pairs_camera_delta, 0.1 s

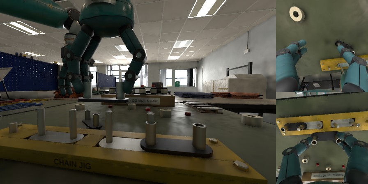R -51 -13 170, 0 100 5, -98 -1 18, 66, tips 0 -34 146, 12 48 147, -12 49 147. L -215 -5 340, 0 100 4, 93 2 -37, 83, tips 0 51 146, 12 -50 147, -12 -50 147. Base. Camera 102, 0 -100 -5

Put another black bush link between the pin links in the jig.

R: position x=-13 y=+4 z=-18 rotation rx=-0.2 ry=+0.1 rz=+0.3 grip=-15 thumb thumb_x=+0 thumb_y=+12 thumb_z=-2 index index_x=+0 index_y=-9 index_z=+0 middle middle_x=+0 middle_y=-10 middle_z=+0 | L: position x=-23 y=+14 z=+51 rotation rx=+0.5 ry=+1.3 rz=+0.6 grip=-1 index index_x=+0 index_y=+1 index_z=+0 middle middle_x=+0 middle_y=+1 middle_z=+0 | base forward=+0 left=+0 turn_left=+0.0
